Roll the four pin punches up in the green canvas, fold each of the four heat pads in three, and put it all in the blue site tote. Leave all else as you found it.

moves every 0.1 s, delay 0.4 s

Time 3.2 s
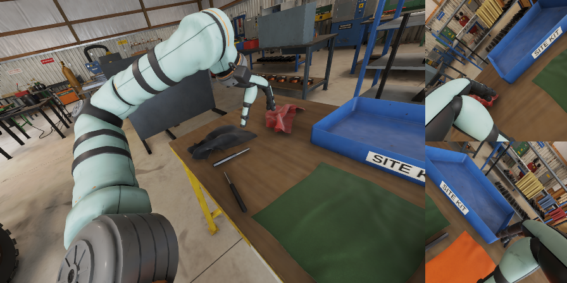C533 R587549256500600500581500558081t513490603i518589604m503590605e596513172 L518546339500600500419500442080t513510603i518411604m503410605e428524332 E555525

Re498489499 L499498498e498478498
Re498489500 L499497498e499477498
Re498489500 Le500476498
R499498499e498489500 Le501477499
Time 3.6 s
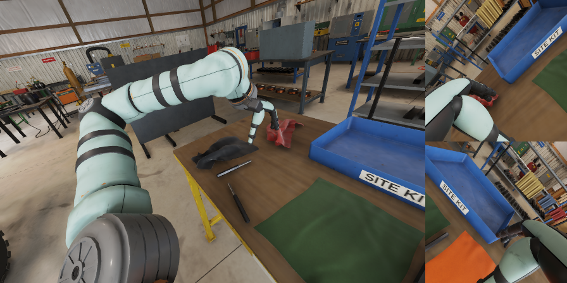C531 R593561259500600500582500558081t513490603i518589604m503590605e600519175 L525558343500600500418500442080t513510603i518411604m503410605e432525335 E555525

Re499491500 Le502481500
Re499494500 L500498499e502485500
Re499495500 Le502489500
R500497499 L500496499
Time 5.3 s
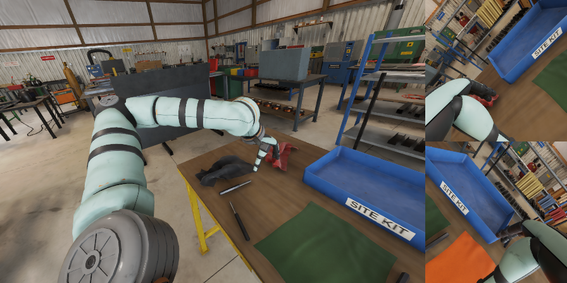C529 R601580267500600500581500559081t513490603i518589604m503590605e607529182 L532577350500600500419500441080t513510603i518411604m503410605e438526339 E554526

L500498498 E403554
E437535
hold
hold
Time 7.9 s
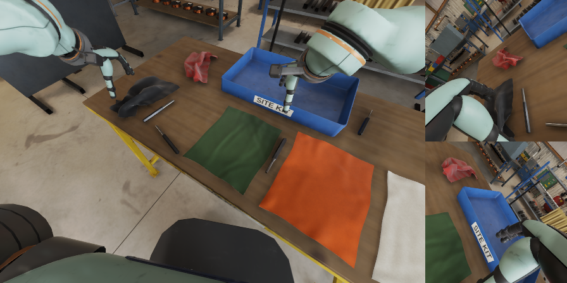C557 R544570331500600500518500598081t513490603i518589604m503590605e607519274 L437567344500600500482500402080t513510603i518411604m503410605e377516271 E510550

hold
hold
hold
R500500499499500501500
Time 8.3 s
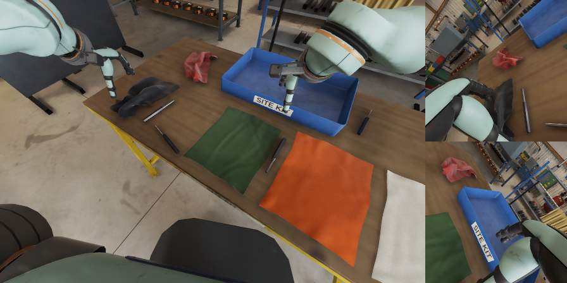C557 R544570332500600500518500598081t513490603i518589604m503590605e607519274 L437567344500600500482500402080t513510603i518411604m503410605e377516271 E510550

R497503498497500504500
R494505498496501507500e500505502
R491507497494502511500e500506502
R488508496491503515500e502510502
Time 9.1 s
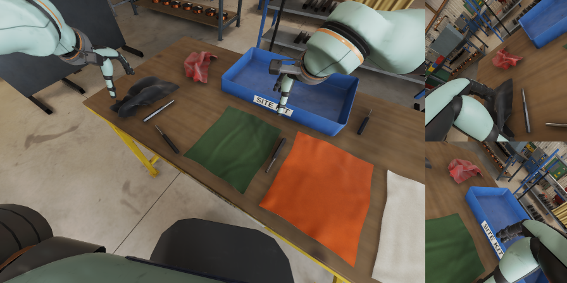C557 R540573330486599491519511597081t513490603i518589604m503590605e608521275 L437567344500600500482500402080t513510603i518411604m503410605e377516271 E510550

R476495504483513535500e506523500
R479488510482516539500e506524499
R484482518481521542500e506526498
R493477528480525545500e506528497
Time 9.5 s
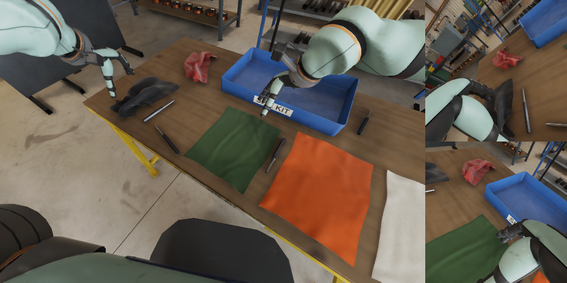C556 R530576329450583476519538590081t513490603i518589604m503590605e609527276 L437567344500600500482500402080t513510603i518411604m503410605e377516271 E510550

R506474539478530547500e506530496
R523475550477535549500e506532494
R543482559476539550500e506533492
R565494562474543550500e505533491
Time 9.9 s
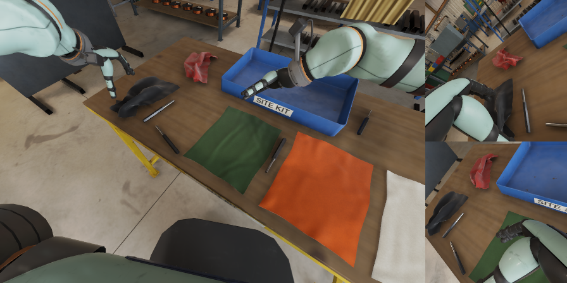C556 R520569336408532479508570571081t513490603i518589604m503590605e611537276 L437567344500600500482500402080t513510603i518411604m503410605e377516271 E510550

R584509560472546549500e505532489
R597523551472547549500e504530488
R601534537472546549500e502527489
R593539523471543549500e500523491
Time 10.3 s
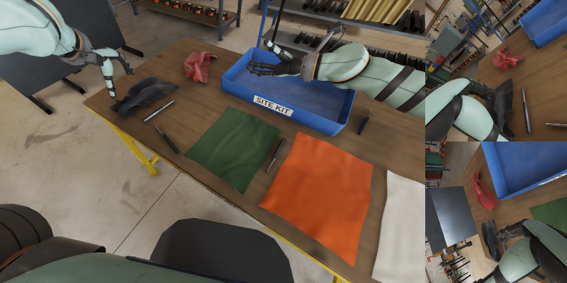C557 R533558361414462533479587544081t513490603i518589604m503590605e614549273 L437567344500600500482500402080t513510603i518411604m503410605e377516271 E510550

R574533511474537551500e498517495
R553525503476531552500e497511499
R537513500479526551500e497505502
R530506496480523548500e497501504
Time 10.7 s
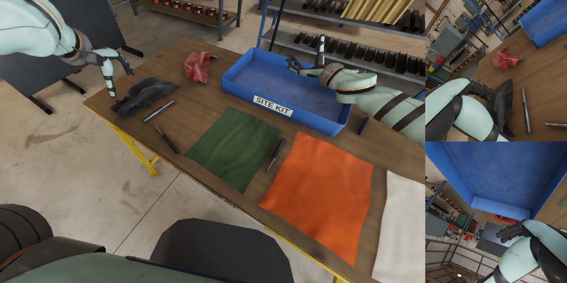C556 R578569384494454589442574535081t513490603i518589604m503590605e616562268 L437567344500600500482500402080t513510603i518411604m503410605e377516271 E510550

R531503491480522543500e499498502
R537504483479521537500e502497499
R544507474477520531500e504497496
R546509465476516527500e506496493
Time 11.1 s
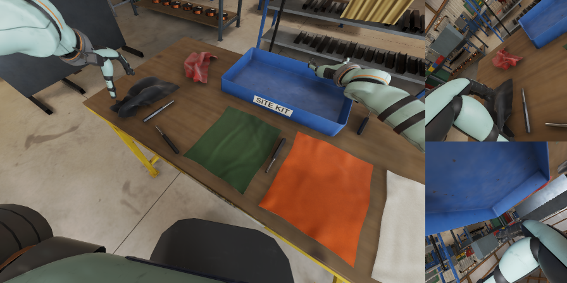C556 R602581385552508585417530547081t513490603i518589604m503590605e615566266 L437567344500600500482500402080t513510603i518411604m503410605e377516271 E510550

R543508459477512523500e507496491
R537505458479507519500e507496492
R529502459482503517500e506497493
R523499462486501515500e505498493
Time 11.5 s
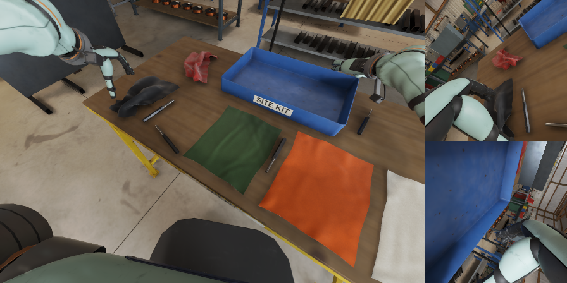C557 R619586375555562555426506567081t513490603i518589604m503590605e617565265 L437567344500600500482500402080t513510603i518411604m503410605e377516271 E510550

R517496466489499513500e505496494
R513495470491497511500e504495496
R510495476493497509500e502496498
R507495481496497507500e502497499
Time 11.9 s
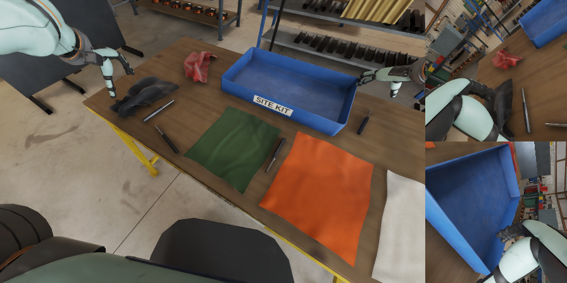C557 R633589357537588529430505572081t513490603i518589604m503590605e620564260 L437567344500600500482500402080t513510603i518411604m503410605e376516271 E510550

R505495485497498505500e501498499
R503496490498499503500
R501498495499499501500
hold
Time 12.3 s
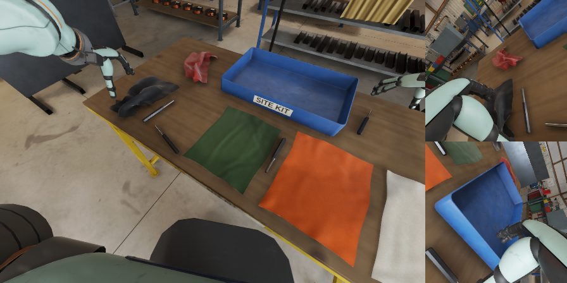C556 R638588345520596520427502568081t513490603i518589604m503590605e623563257 L437567344500600500482500402080t513510603i518411604m503410605e376516271 E510550

hold
hold
hold
R499497499
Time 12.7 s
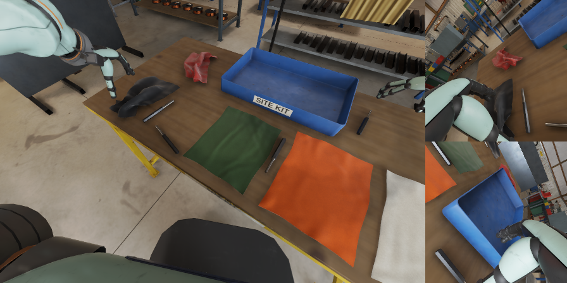C556 R639587341516597518426500567081t513490603i518589604m503590605e623562256 L437567344500600500482500402080t513510603i518411604m503410605e377516271 E510550

R499496498
R499497498
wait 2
R500502500t500503501i500497501m500497500
R500506500t500509501i500491501m500491500
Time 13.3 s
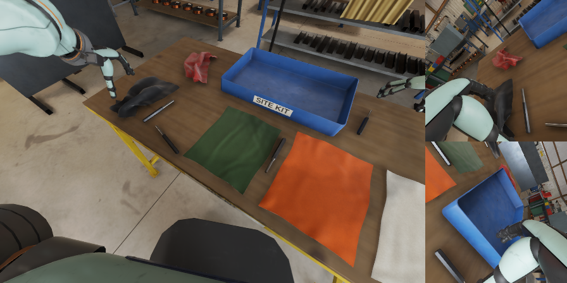C556 R639587341516597518426500567081t513490603i518589604m503590605e623562256 L437567344500600500482500402080t513510603i518411604m503410605e377516271 E510550

R500510501t500512501i500489501m500488500
R501513502t500512500i500488500m500488500
R501514502t500511500i500489500m500488500
R501513502t500511500i500489500m500488500
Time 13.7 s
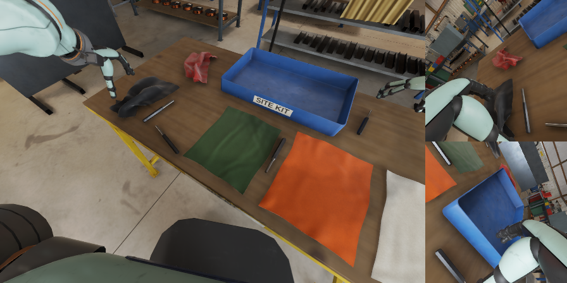C556 R639588342516597518425500567081t513491604i518588605m503588605e623562256 L437567344500600500482500402080t513510603i518411604m503410605e377516271 E510550

R501513501t500514500i500488500m500488500
R501513501t500504500i500499500m500499500
R501514502t501513498i500493499m500497499
R501514502t500501500i500496500m500496500
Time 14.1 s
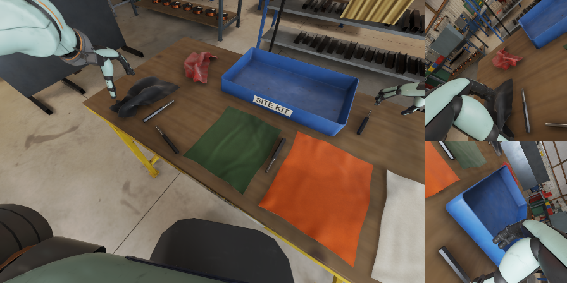C556 R640595343516597518425500567055t513505605i518573606m503573605e622565257 L437567344500600500482500402080t513510603i518411604m503410605e377516271 E510550

R501514502t500503500m500495500
R500513502m500496500
R501513502501500500500t500511498i500493498
R501513501t500501500i500500499
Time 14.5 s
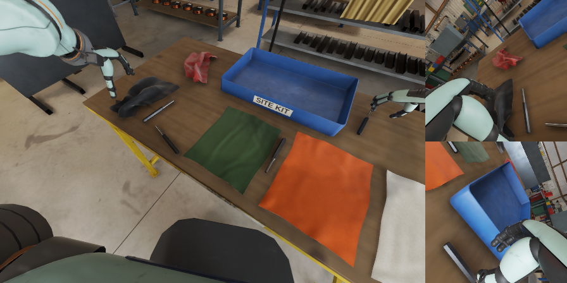C556 R641601344516597518426500567037t513516604i518565605m504567605e620567259 L437567344500600500482500402080t513510603i518411604m503410605e377516271 E510550

R500511501t500499500i500501500
R500509501
R500507501
R500504500
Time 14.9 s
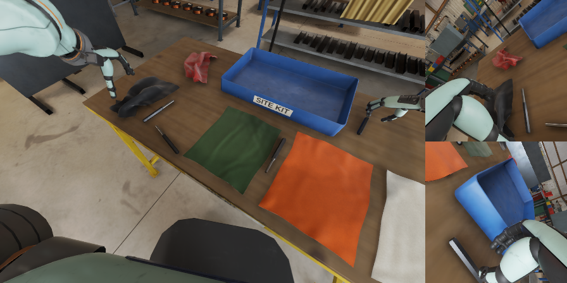C556 R641608345516597518425500567027t513521604i518559605m504562605e618569261 L437567344500600500482500402080t513510603i518411604m503410605e377516271 E510550

R500501499
hold
hold
hold
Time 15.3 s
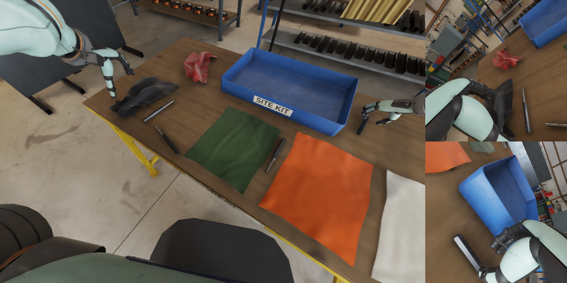C556 R642613346516597518425500567031t513518604i518561605m504562605e617570263 L437567344500600500482500402080t513510603i518411604m503410605e377516271 E510550

R499500499
R499503500
R499504501
R499503500
R500503500
R500504500
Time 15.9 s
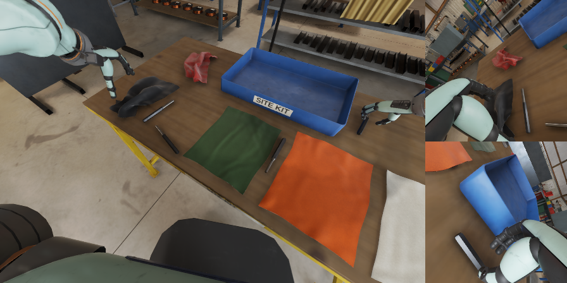C556 R642614346516597518426500567032t513518604i518561605m504562605e616571263 L437567344500600500482500402080t513510603i518411604m503410605e377516271 E510550

R499504500
R499503499
R499503499
R499504499
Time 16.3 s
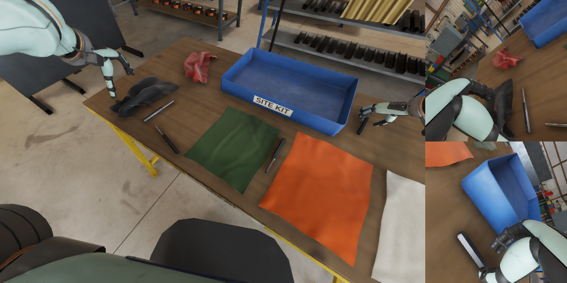C556 R642616347516597518426500567032t513518604i518561605m504562605e615571265 L437567344500600500482500402080t513510603i518411604m503410605e377516271 E510550

R499504499499500500500
R499504498
R499504498
R499503499
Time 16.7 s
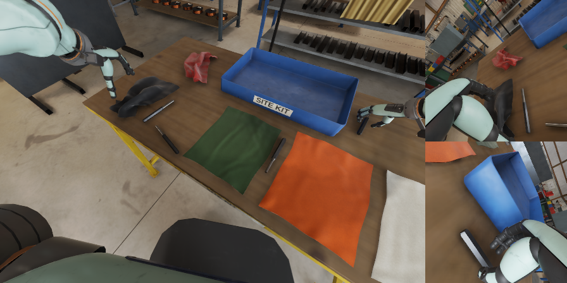C556 R642619347516597518425500567032t513518604i518561605m504562605e614571266 L437567344500600500482500402080t513510603i518411604m503410605e377516271 E510550

R500503499
R500505498
R499498499
R500498499
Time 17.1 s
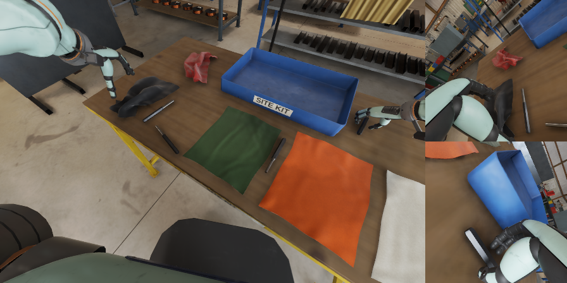C556 R642621347516597517425500567032t513518604i518561605m504562605e613571267 L437567344500600500482500402080t513510603i518411604m503410605e377516271 E510550

hold
hold
hold
hold
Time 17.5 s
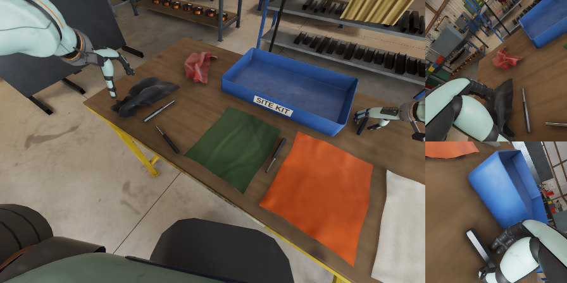C556 R642621348516597518425500567031t513518604i517561605m504562605e613571268 L437567344500600500482500402080t513510603i518411604m503410605e377516272 E510550

Rt500503500i500497500m500497500
R500498498t500504500i500495500m500496500
Rm500496500
Rt500504500i500495500m500496500
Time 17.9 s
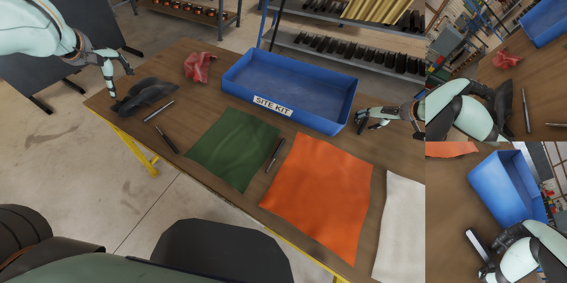C556 R642621348516597518426500567032t513518604i517562605m504562605e613571268 L437567344500600500482500402080t513510603i518411604m503410605e377516271 E510550

R499498499t500503500i500495500m500496500
Rt500503500i500495500m500496500
Rt500503500i500495500m500496500
Rt500503500i500495500m500496500
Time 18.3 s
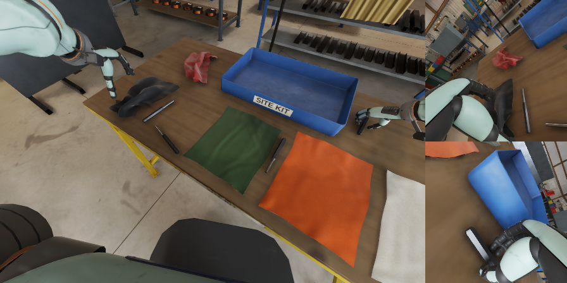C556 R642621347516597517425500567024t513521604i517558605m504558605e613571267 L437567344500600500482500402080t513510603i518411604m503410605e377516271 E510550

Rt499503500i500495500m500496500
Rt499504500i500499500m500496500
Rm500496500
Rt500499500m500496500
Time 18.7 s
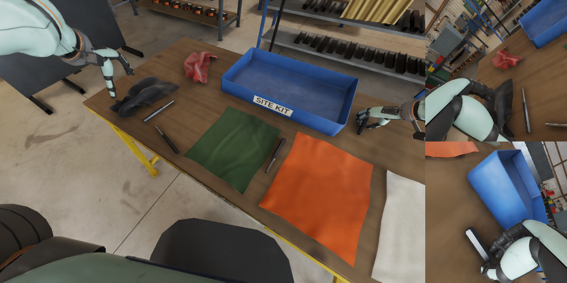C556 R642621348516597517425500567016t513524604i517552605m504553605e613571267 L437567344500600500482500402080t513510603i518411604m503410605e377516271 E510550

Rm500495500
Rt501510497i500492498m500498499
Ri500493498
Rt501509498i500495499m500500499
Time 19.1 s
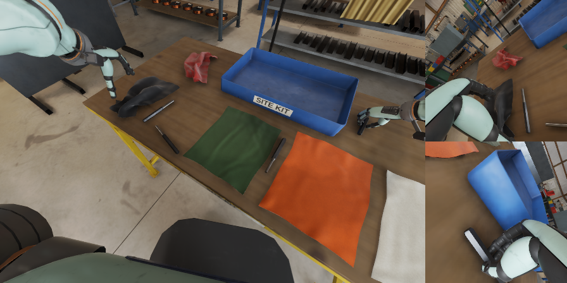C556 R642621348516597517425500567011t513527605i517551606m504549605e613571268 L437567344500600500482500402080t513510603i518411604m503410605e377516271 E510550

hold
hold
Ri500495498
hold
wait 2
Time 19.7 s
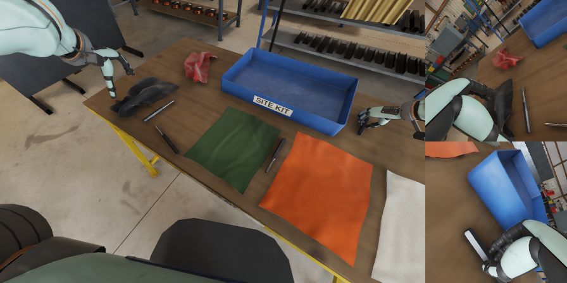C556 R642621348516597517426500567009t513527604i518549605m504548605e613571268 L437567344500600500482500402080t513510603i518411604m503410605e377516271 E510550

hold
R499497498
R499496498
R499494499
R499493499
R499492498m500499500
R499492498
R499492499t500502500i500498500
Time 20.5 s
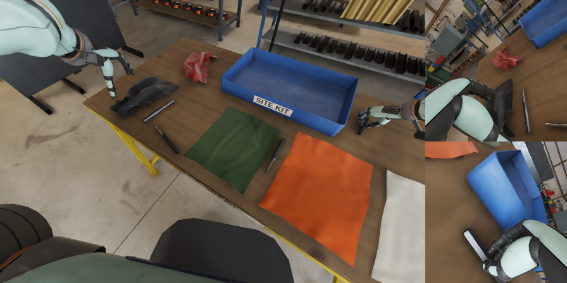C556 R642621347516597517425500567007t513529604i518548605m504548605e613571267 L437567344500600500482500402080t513510603i518411604m503410605e377516271 E510550

R499492499t500503499m500499499
R499494498t499499502i500499502m500496501
Rt499500502i500498502
Ri500497501
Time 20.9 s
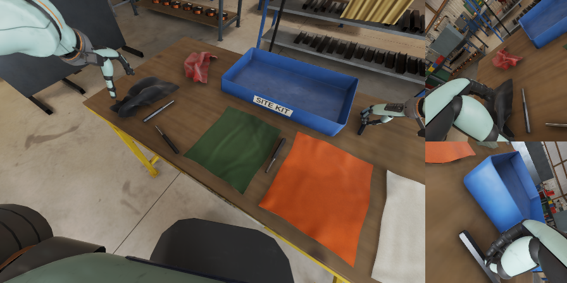C556 R642618347516597517426500567000t514534603i518545604m504547605e614570266 L437567344500600500482500402080t513510603i518411604m503410605e377516271 E510550

Ri500498499m500497500
Rt500495501i500507501m500496497
Rt499481502i499524503m501489484
Rt500467501i498534502m502490468
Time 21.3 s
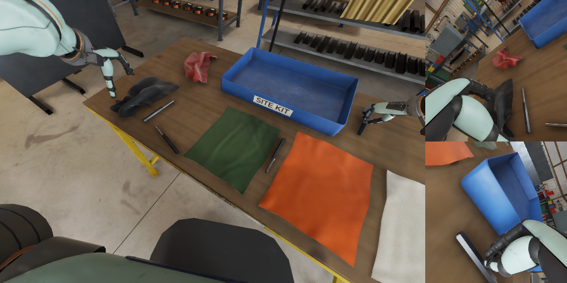C556 R642616347516597517425500567000t513534604i518545606m504544606e615570266 L437567344500600500482500402080t513510603i518411604m503410605e377516271 E510550

Rt501462498i497534498m501496465
Rt501471496i496522496m501504473
Ri496516496
hold
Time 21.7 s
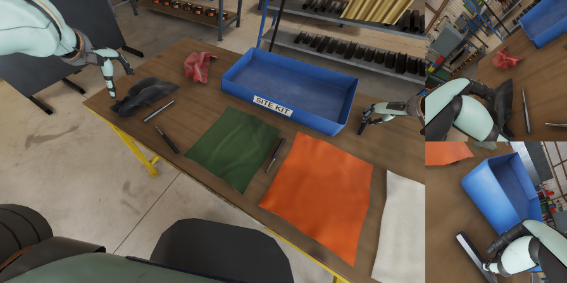C556 R642616347516597517425500567009t512524606i518557608m504535597e615570266 L437567344500600500482500402080t513510603i518411604m503410605e377516271 E510550

Rm500501498
hold
R499498499t500508500i500494500
Rt500512496i500488494
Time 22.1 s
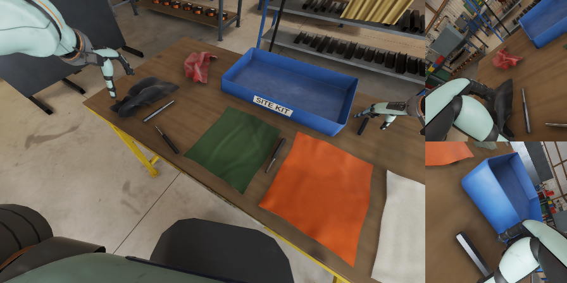C556 R642616347516597517425500567056t513491604i513584606m505536564e615570266 L437567344500600500482500402080t513510603i518411604m503410605e377516271 E510550

Rt500516490i500488493
R500499499499500501500t500513488i500489487
Rt500511490i500490491
R499499500t501511495i501490494
